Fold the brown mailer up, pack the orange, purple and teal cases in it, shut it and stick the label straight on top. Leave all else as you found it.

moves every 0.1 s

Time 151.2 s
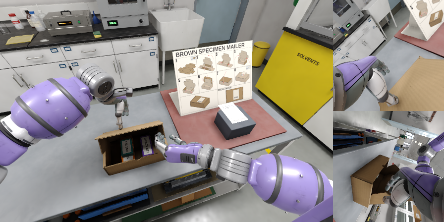C545 R502606318464531588407499462018t515531624i521564625m504564625r487574621e607576254 L458606342501597476503476403072t515496624i521410626m504409625r488409621e415560268 E483546

Rr500497500e505492502
Rt500498500r500496501e503493510 L500502501t499501500
Rr500496501e503492511
Rr500496500e503492511 Lt500501500
Re502491512
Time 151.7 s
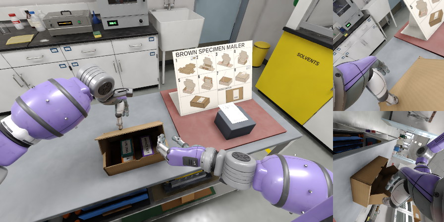C545 R503605317464531588407499462023t515528624i521566625m504566625r487568622e610572258 L458606342501597476503476403072t514496625i521410626m504409625r488409621e415560268 E483546

Re502490513 Lt501502500
Re502489514
Re502488515
R500500499e501487516 Lt501502500
Re501486517
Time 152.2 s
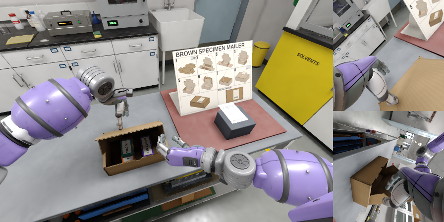C545 R503605317464531588407499463023t515528624i521566625m504566625r487567621e611566266 L458606342501597476503476403072t515497625i521410626m504409625r488409621e415560268 E483546

R505497491498501500500t500504500i500496500m500496500r500496500 Lt501502499
R513492481496503500500 L500501499t501502499
R520494486490507501500t500504500m500496500r500496500 L501501498
R523500503483513501500t500504500i500496500m500496500r500495500 L501502497
R522505516478517501500t500504500i500496500m500496500 L500503497
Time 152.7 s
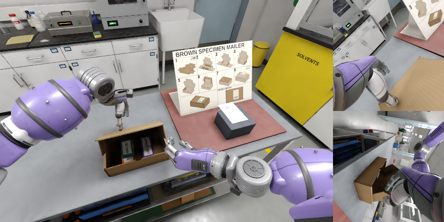C545 R511604313473543586404493473014t515532624i521562625m504561625r487562621e615556267 L459607341501597476503476403074t515498624i521410626m504409625r488409621e415560268 E483546

R519507519477518502500m500496500r500495500 L500504497
R511506512478516506500t500504500i500496500m500496500r500495500 L501508495t501501501
R504503504479516512500t500504500i500496500m500496500r500495500 L503512492
R495502497481516517500t500504500i500496500m500496500r500495500e497508499 L503516490t500500501
R487503492483515520500t500504500i500496500m500496500r500495500 L503518489t500499500
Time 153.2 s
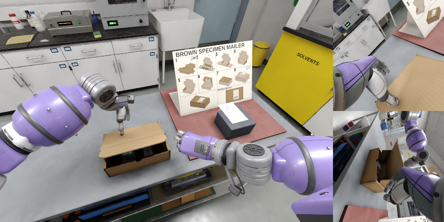C545 R516608317487572568404473510002t515538624i521555625m504555625r487554621e615554268 L459611338501597475503475403075t515499625i521410626m504409625r488409621e414562266 E483546

R479504489485515521500t500504500i500496500m500496500 L503518491
R472506485485517522500t500504500i500496500 L502518492t500499500
R467504482490519521500t500504499i500498499m500499500 L501512496
R463502477495522520500t501510497i499494498m500497499 L501508498
R460499475497525519500t501514494i499492496m500496498e447570454 L501505500
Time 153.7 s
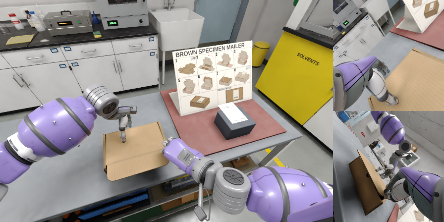C545 R500610308477579557430446547000t514541624i521552625m504551625r487551621e603580257 L460617335501597475503475403073t514498624i521410626m504409625r488409621e414566264 E483546

R459497475498526518500t502507498i499496499m500498499r500496500e436563448 L501504500
R458500478498526518500t501503499i500498499m500499500r501500500e428551445 L501504501t502498500e500499501
R457504480498526518500r500501500e422537440 L502504501502500500500
R467504486499518513500i500497499r500502500e441520456 Lt503497500
R485501494500508506500
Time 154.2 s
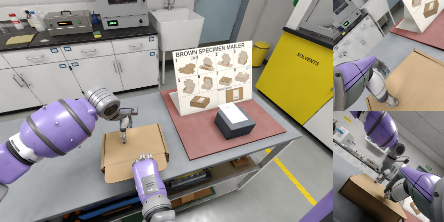C545 R480611297480574564476433571000t514542624i521552625m504551625r487551622e568603230 L461618336501597476503476403075t514499624i521410626m504409625r488409621e415566264 E483546

R498500500
Lt503496501
Lt504495501
R498507497e501500504 L500501498
R497517494500502500500e499500503 L501501496500501501500t504495501
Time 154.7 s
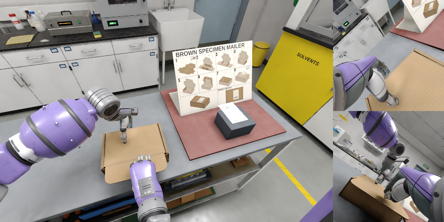C545 R479612297480574564478433571000t514542624i521552625m504551625r487551622e567604230 L461618335501597476503476403074t514498624i521410626m504409625r488409621e414566264 E483546

R497523492500503500500e496501498 L502502494500503501500
R497524491500503500500t501503499e496501499 L501501493501503500500
R498522493 L500500495500502500500t500500499
R499519497t502506497i499492497m500496498 Lt499502499
R500517500t502512495i499489496m500494497e498500496 L500502500499500500500t498503499
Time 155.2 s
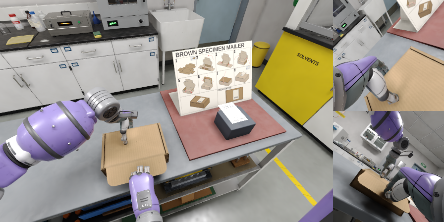C545 R478622293483574565481432571000t514546623i521554626m504552626r487551622e566604230 L462618333500597476500476403069t517493624i521410626m504409625r488409621e413566263 E483546

R500516501 Lt498504500
R500515501 L500500501498500500500t498503500
R500514502t503513495i499489496 L500499501496500500500t498503500
R500513503m501496498 L500498502495500500500t499501500
R500513504499500499500 L500498502495500500500
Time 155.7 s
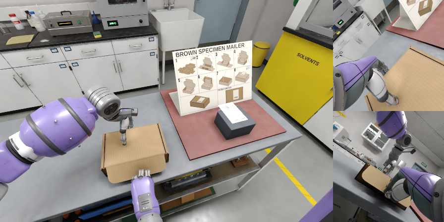C545 R478629293482574565481432571000t514545623i522552626m504550625r487551622e565604229 L462618333500596471500471404074t515498624i521409625m504409625r488409621e415565265 E483546

R499510508 L500498503493500500500
R497505513 L500497505489500500500t500499500
R496498514t503514494 L500497504489500500500
R498494511t502509496i499494497m500498499 L501498502490501500500i500505500
R498490509t501501500i499500500m500501501 L501499501491501500500i500508500
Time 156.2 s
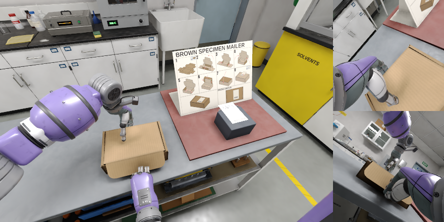C545 R477630297483574565481433572000t514544623i522550625m504549624r487551622e564604231 L461616335500590455500455410077t515497624i521404625m504407625r488409621e421562270 E483546

R498489509t501501499 L501499501492500500500i500509501m499503500
R498488508m500502501 L501499501492500500500i501509501
R499486507i501500500 L501499501492500500500i501510501
R499485506i501500500 L501499501493501500500
R499485506t500502499 L501499501493501500500i501510501
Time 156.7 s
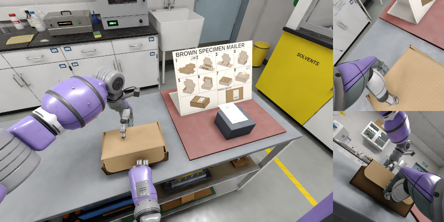C545 R476624300483574565481433572000t514542623i522551625m504549625r487551622e563605232 L462615335500583444500444417074t515497624i521407625m503410625r488409621e428558276 E483546

R499484506t500502499 L501499501494500500500m501500500
R499483507e498501506 L501499500495500500500i500509501m501499500
R498485508e497501508
R498491508 L500500499i500508501
R498495509 Li500508501
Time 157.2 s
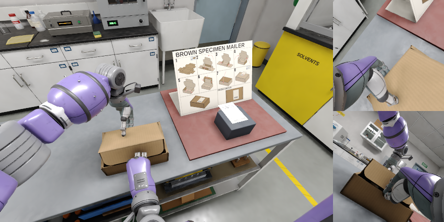C545 R475617303483574565481433572000t514542623i522551625m504549625r487551622e561605234 L462615336500579438500438421073t515497624i521409625m504409625r488409621e432557278 E483546

R498496510m500501500 L500501499501500500500
R498497508 L500502497505500500500
R499498505 L500503495511500500500
L500505492515501500500
R500497501 L500506491516501500500i501504500
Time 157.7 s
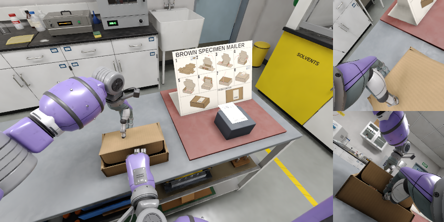C545 R475616306483574565481433572000t514541623i522551626m504547623r487551622e560605236 L462615335499586450500450414072t515498624i521412626m504409625r488409621e424560273 E483546

R502495496 L500507492514500499500e475510481
R504493489i499499499m499504502 L500507493512500499500i501503500
R504493486t500503499 L500508493512500500500t499499501i501502500
R503494486 L500507494512500500500i500501500
R503495488 L500507495512500500500i500499500
